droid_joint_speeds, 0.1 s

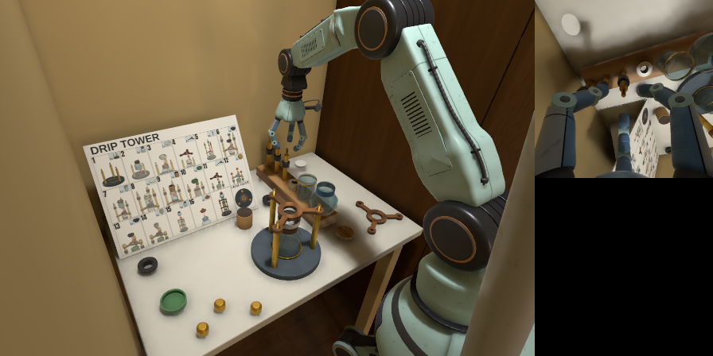R joints 25 29 82 5 60 -141, 491 -234 179, 0 0 -100, -40 92 0, 50, tips 0 -33 147, 29 16 147, -29 16 147. Torso joints 217. Base. Camera 15 539 659, 48 -67 -56, -80 -60 4

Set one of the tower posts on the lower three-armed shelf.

[-0.01, 0.07, 0.06, 0.01, -0.13, -0.01, 0.66, 0.000, 0.028, -0.003, -0.026, -0.016, 0.000, 0.025, -0.009, -0.005, 0.000, 0.000, 0.000, 0.00]
